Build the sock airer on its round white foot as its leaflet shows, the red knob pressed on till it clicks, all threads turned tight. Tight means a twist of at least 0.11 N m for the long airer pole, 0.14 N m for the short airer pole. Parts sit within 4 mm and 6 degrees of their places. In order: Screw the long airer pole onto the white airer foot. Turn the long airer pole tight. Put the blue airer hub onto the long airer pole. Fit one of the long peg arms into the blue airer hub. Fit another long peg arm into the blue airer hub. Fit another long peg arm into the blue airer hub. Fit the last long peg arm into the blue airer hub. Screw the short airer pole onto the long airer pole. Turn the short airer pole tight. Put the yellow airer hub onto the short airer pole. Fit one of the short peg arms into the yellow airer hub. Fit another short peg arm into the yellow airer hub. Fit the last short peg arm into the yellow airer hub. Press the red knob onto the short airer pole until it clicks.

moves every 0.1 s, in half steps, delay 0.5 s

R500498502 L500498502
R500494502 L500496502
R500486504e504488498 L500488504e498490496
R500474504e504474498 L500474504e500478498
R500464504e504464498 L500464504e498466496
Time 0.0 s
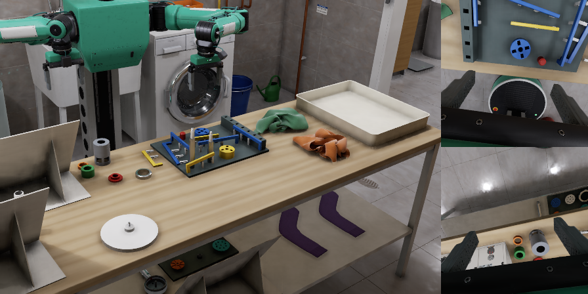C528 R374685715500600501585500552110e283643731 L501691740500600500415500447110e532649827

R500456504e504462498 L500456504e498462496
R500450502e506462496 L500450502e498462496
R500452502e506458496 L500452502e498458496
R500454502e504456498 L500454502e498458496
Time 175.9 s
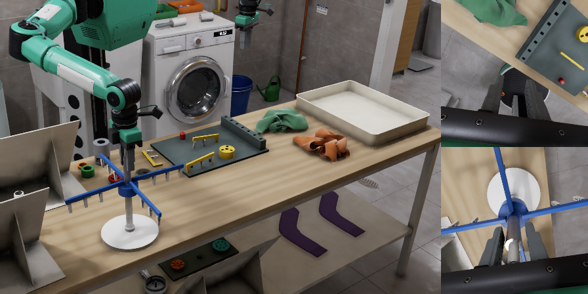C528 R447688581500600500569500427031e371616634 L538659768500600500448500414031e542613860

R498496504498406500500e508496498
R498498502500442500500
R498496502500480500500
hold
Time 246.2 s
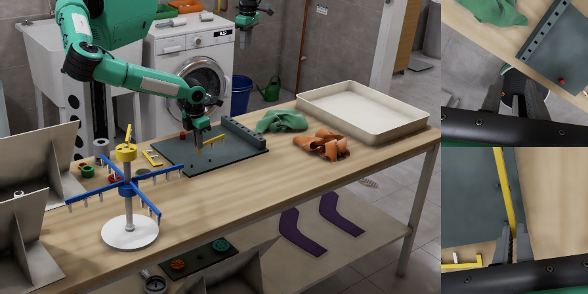C528 R495719673511599507555500416007e407629639 L538659768500600500449500414031e542613860

R463432417500526504500
R463434417500530504500e458468494
R463436417500530504500
R461438418498530504500
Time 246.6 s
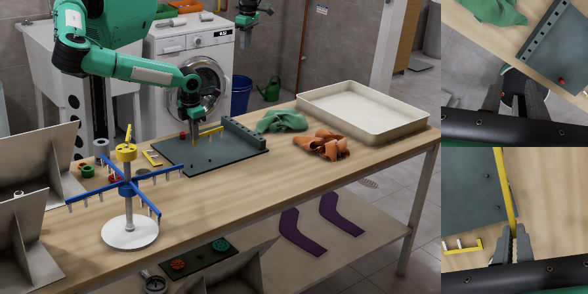C528 R489702659510599506542501409007e396622636 L538659768500600500448500414031e542613860

R460438414498532504500
R460440412500532504500
R460444414500530504500
R460444414498530504500
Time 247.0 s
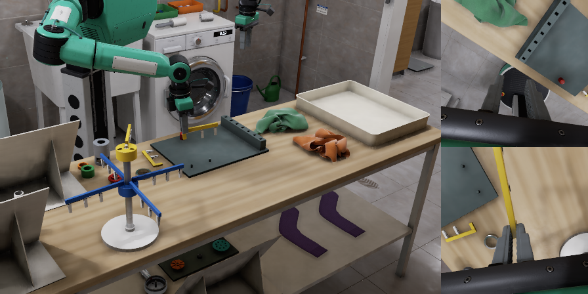C528 R481688640508600504521503402007e385615634 L538659768500600500449500414031e542613860

R458446412498530502500
R460446410498530502500e492480502
R460450412498528502500
R458452410496526502500
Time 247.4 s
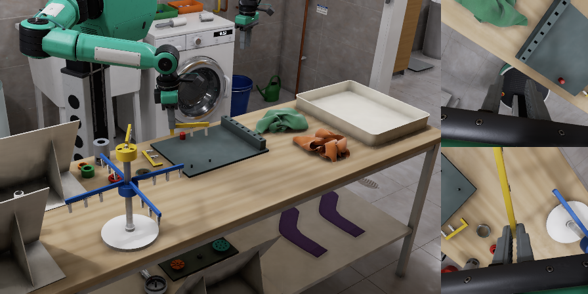C528 R472675620506600503497503400007e377612634 L538659768500600500448500414031e542613860

R458460410496522502500
R465476419498518502500
R471492433498514502500
R482508459498508502500
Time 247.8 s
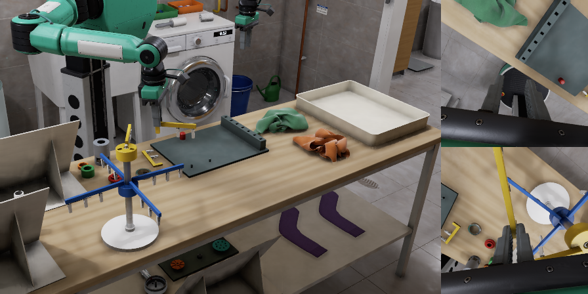C528 R464665602505600501476502403007e374608634 L538659768500600500449500414031e542613860

R491518482498504500500
R496512494498502500500
hold
hold
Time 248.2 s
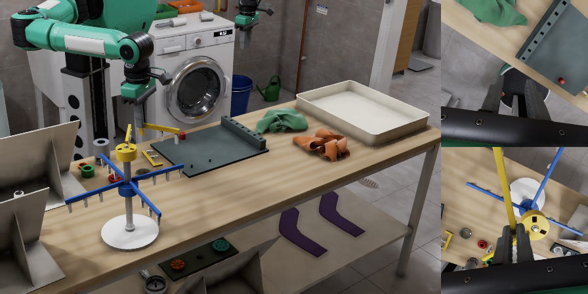C528 R456658583503600500461501408007e376607634 L538659768500600500449500414031e542613860

hold
hold
R500498504
R500496506
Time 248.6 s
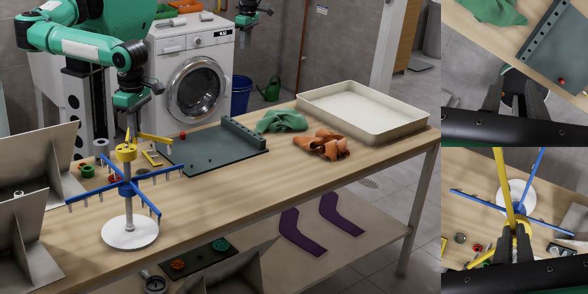C528 R454661578503600499458500409007e377608634 L538659768500600500448500414031e542613860

hold
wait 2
R500500504
R498504504500502500500
R498506504
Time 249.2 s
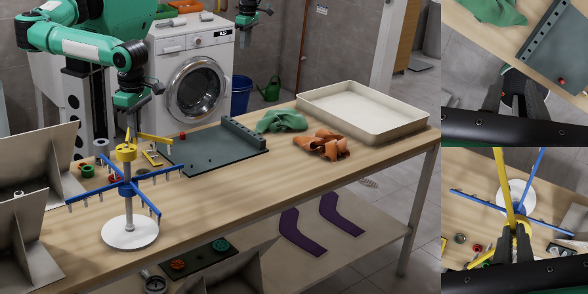C528 R454661578503600499458500409007e377608634 L538659768500600500449500414031e542613860

R498506504
R498508504
R498508504
R498508504
R498506504
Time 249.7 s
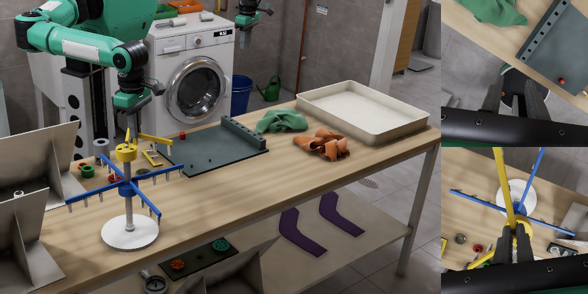C528 R454662578503600499457500410007e377609634 L538659768500600500449500414031e542613860

R498506504
R498506502
R498508502
R500508504
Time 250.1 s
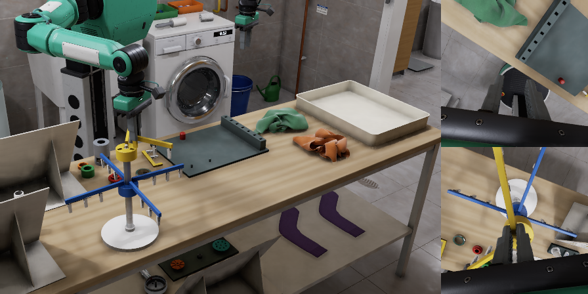C528 R454665578503600499457500410007e377610634 L538659768500600500448500414031e542613860

R498498502
hold
R500498502
hold
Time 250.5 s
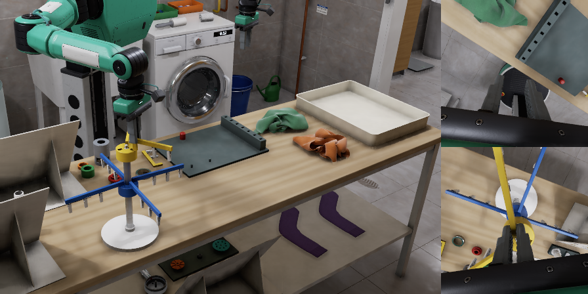C528 R454666578503600499457500410007e376610634 L538659768500600500448500414031e542613860

hold
hold
R498480504
R498466504
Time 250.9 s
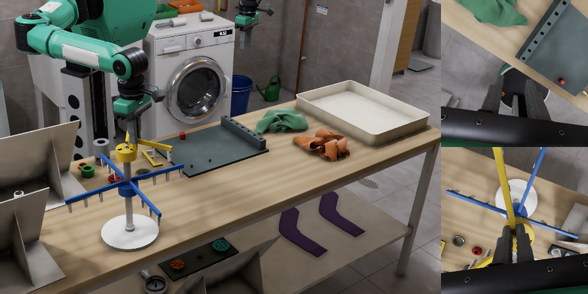C528 R454666578502600499457500410007e377610634 L538659768500600500448500414031e542613860

R498468504
R498480504
hold
R500494502
hold
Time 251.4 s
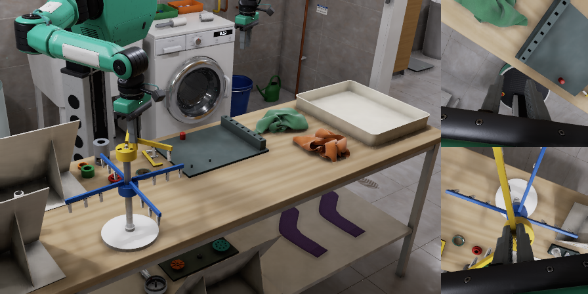C528 R454663578503600499457500410007e376609634 L538659768500600500448500414031e542613860

hold
hold
R500502504
R500506504
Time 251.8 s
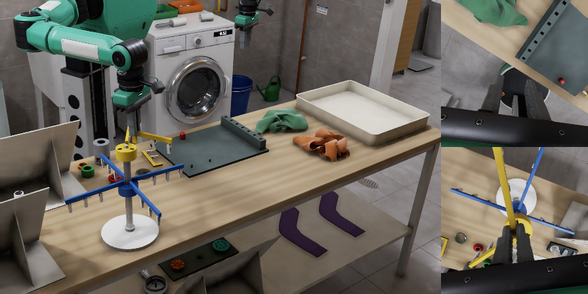C528 R454660578503600499457500410007e377608634 L538659768500600500449500414031e542613860

R500508502
R500506502
R500506504
R500508504
R498508504
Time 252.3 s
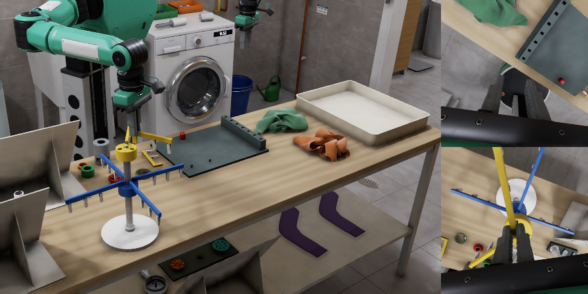C528 R454661578503600499457500410007e377609634 L538659768500600500448500414031e542613860

R498506502
R498506502
R500506504
R500506504
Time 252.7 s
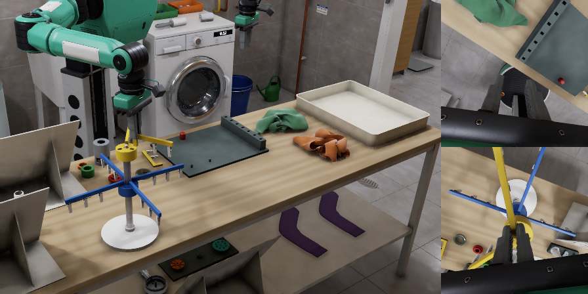C528 R454663578503600499457500410007e377609634 L538659768500600500449500414031e542613860

R500506504
R498510504
R498498502
hold
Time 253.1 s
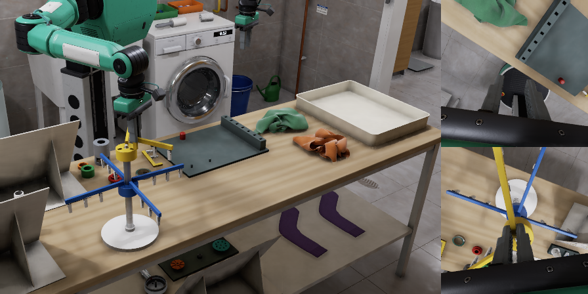C528 R454666578503600499457500410007e377610634 L538659768500600500449500414031e542613860

R500498502
hold
hold
hold
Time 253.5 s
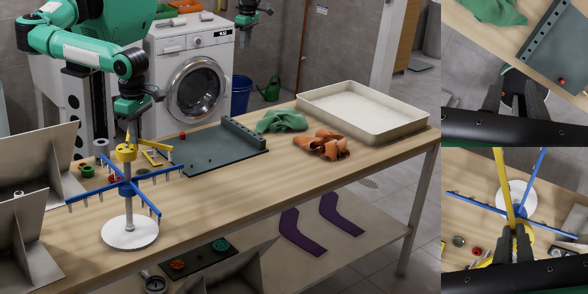C528 R454666578503600498457500410007e377610634 L538659768500600500449500414031e542613860

hold
R498498504
R498502504
hold
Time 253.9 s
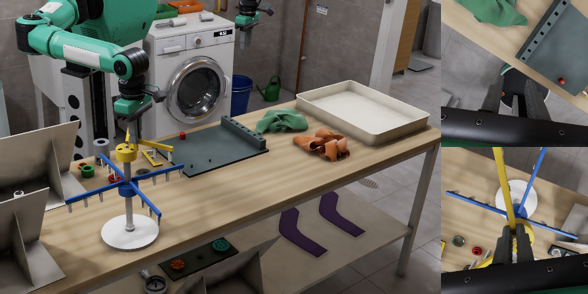C528 R454666578503600499457500410007e377610634 L538659768500600500448500414031e542613860

R498504504
hold
hold
hold
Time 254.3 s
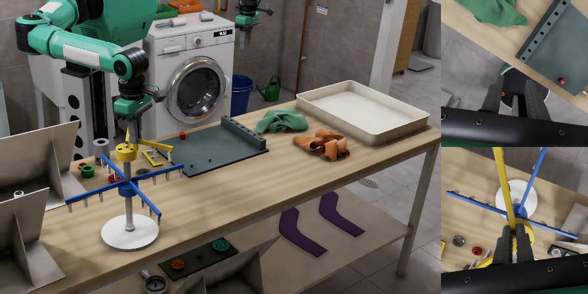C528 R454666578503600499457500410007e377610634 L538659768500600500448500414031e542613860

hold
R498506504
R500506502
R498504500
hold
R496504502
R496506502
R494506502
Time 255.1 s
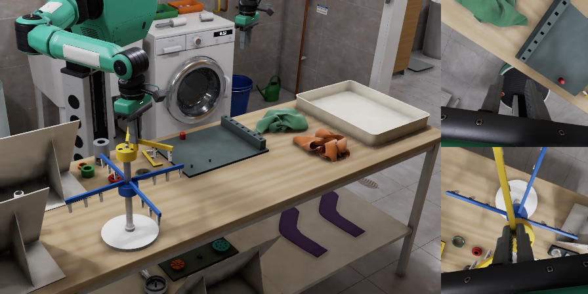C528 R454666578503600498457500410007e377610634 L538659768500600500448500414031e542613860

R494504504
R496504506
hold
R498506504
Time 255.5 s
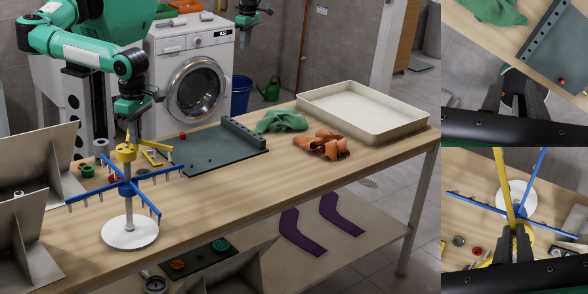C528 R454666578503600499457500410007e377611634 L538659768500600500449500414031e542613860

hold
R500504506
R502504504
R502506502
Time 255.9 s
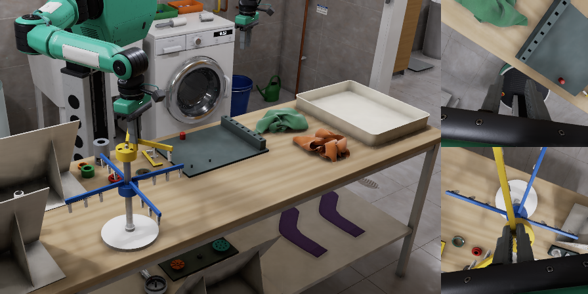C528 R454666578503600498457500410007e376611634 L538659768500600500448500414031e542613860

R502506500
R504504500
R504504500
R502506498
R500504498
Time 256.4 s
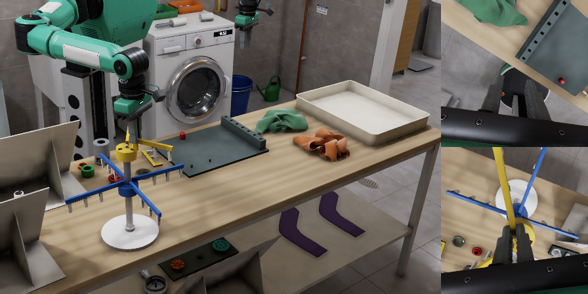C528 R454666579502600499457500410007e377611634 L538659768500600500448500414031e542613860

R498504498
R496504498
R494506500
R492506500
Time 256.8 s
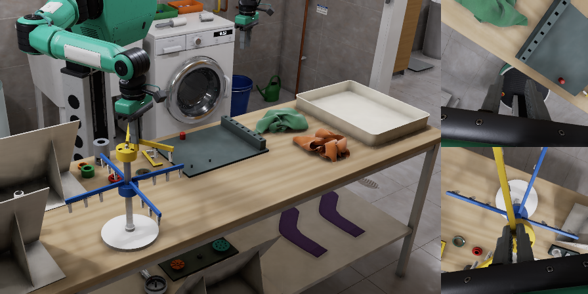C528 R455666578502600499457500410007e378611634 L538659768500600500448500414031e542613860

R490506500
R490506502
R490506502
R490506504
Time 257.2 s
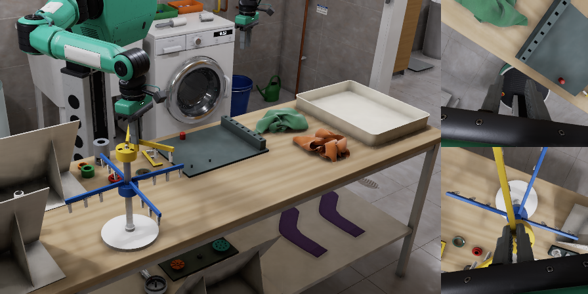C528 R455666578503600499457500410007e378611634 L538659768500600500449500414031e542613860

hold
R496504504
R498504506
R500506506
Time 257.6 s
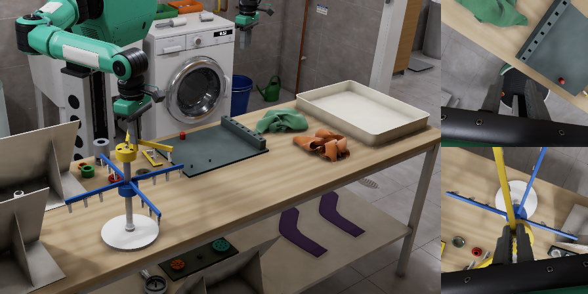C528 R454666578503600498457500410007e377611634 L538659768500600500449500414031e542613860

R500506506
R500504508
R502504508
R504506506
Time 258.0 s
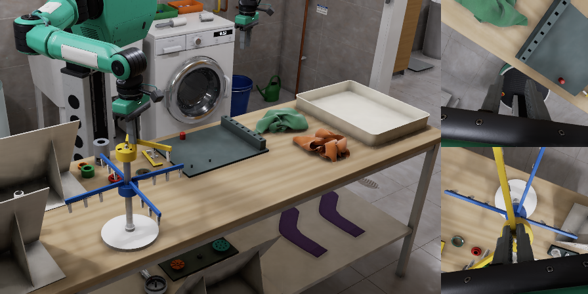C528 R453666578503600498457500410007e376611634 L538659768500600500448500414031e542613860

hold
R504504504
R506504504
R508504504500498498500
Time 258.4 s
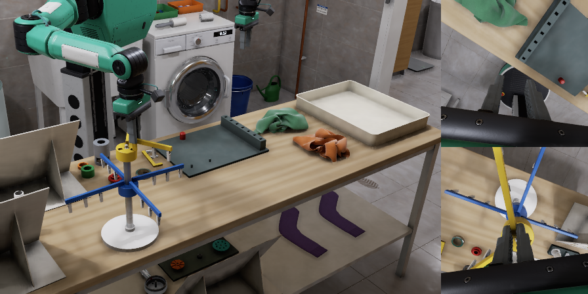C528 R454666579503600498457500410007e376611634 L538659768500600500448500414031e542613860

R508506504
hold
R502504502
R498504500
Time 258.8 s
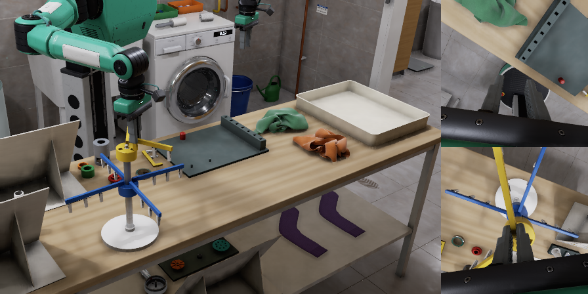C528 R454666579502600498457499410007e377611634 L538659768500600500448500414031e542613860

R498504498
R496504498
R496504498
R498500500
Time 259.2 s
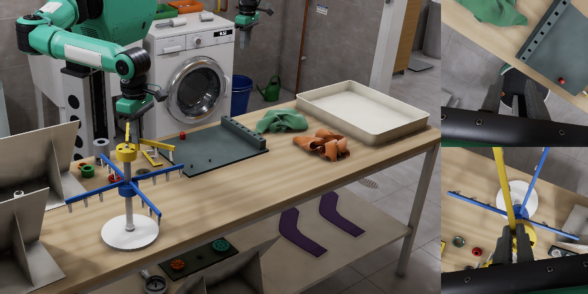C528 R455666579503600498458499409007e378611634 L538659768500600500449500414031e542613860

R500498504
R500500506
R500502506
R500504504
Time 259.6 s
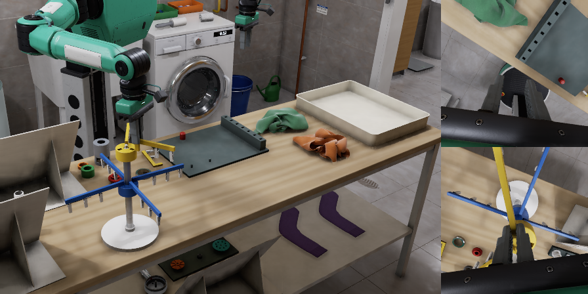C528 R455667578503600498458500409007e378611634 L538659768500600500449500414031e542613860

R500506502
R498504502
R498504504
R498504504
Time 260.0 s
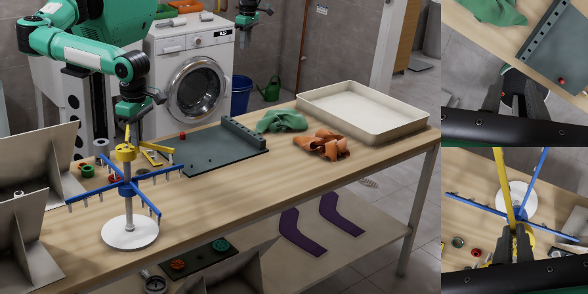C528 R455668578503600498458500409007e378611634 L538659768500600500449500414031e542613860

R500504504
R500504504
R498504504
R498504502
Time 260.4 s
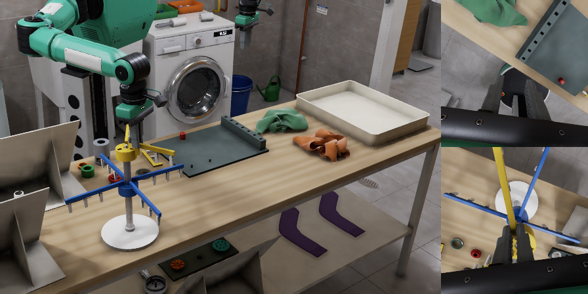C528 R455670578503600498458500409007e378612634 L538659768500600500449500414031e542613860

R498504502
R500504504
R500504504
R498504504
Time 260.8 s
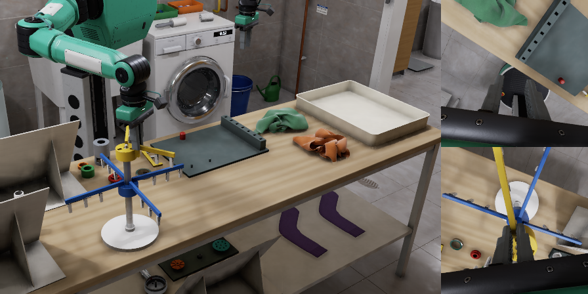C528 R455671578503600498458500409007e378612634 L538659768500600500448500414031e542613860

R498506504
hold
R498506502
hold
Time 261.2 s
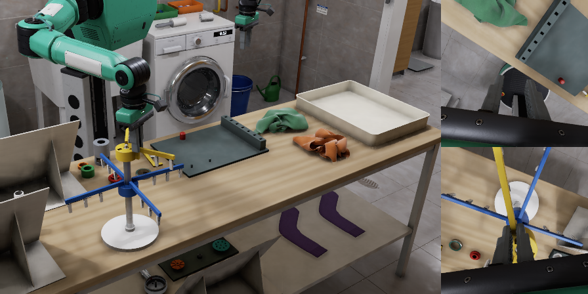C528 R455673578503600498458500409007e378613634 L538659768500600500449500414031e542613860

hold
hold
hold
R498498502
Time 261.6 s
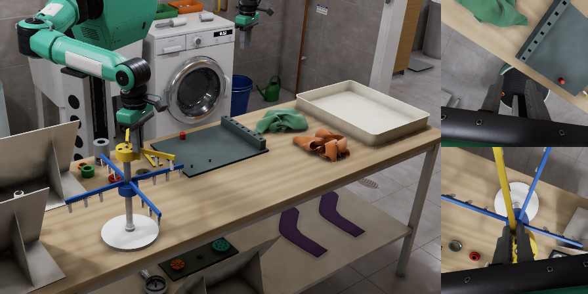C528 R456673578503600498458499409007e378613634 L538659768500600500449500414031e542613860

hold
hold
hold
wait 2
R500496504
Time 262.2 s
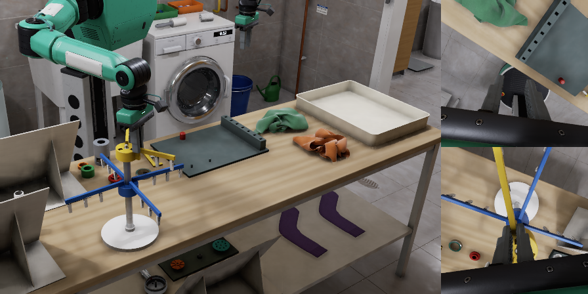C528 R456673578503600498458500409007e378613634 L538659768500600500448500414031e542613860

hold
hold
hold
R498490504
R498482504
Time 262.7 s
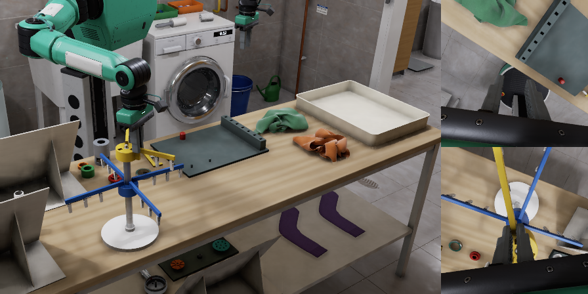C528 R456673578503600498458500409007e378613634 L538659768500600500448500414031e542613860

R498472502
R498466504
R498466504
R496468506
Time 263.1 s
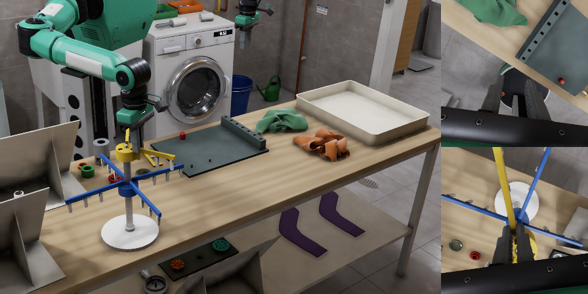C528 R456672578503600498458500409007e378613634 L538659768500600500448500414031e542613860

R490474508
R484482511500500502500
R482490511
R484494509502500502500
